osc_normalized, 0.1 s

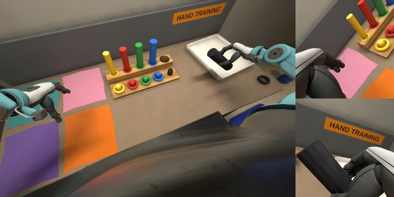R 404 -570 979, 35 30 -89, 89 -40 21, 38, tips 16 20 124, 21 72 125, 4 73 126. L 399 197 1032, 0 0 -100, -97 26 0, 96, tips 15 12 123, 21 -106 124, 4 -106 125. Base. Head -22 61. Camera 109 -25 1409, 45 -18 -87, -38 -93 0

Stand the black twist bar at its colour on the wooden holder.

[0.061, 0.064, 0.016, 0.071, -0.045, -0.042, 0.52, 0.000, 0.000, 0.000, 0.000, 0.000, 0.000, 0.000, 0.000, 0.000, 0.000, 0.000, 0.000, 0.000, 0.000, 0.000, -1.00, 0.000, 0.000, 0.000, 0.000, 0.000, 0.000, 0.000, 0.000, 0.000, 0.000, 0.000, 0.000, 0.000, 0.000]
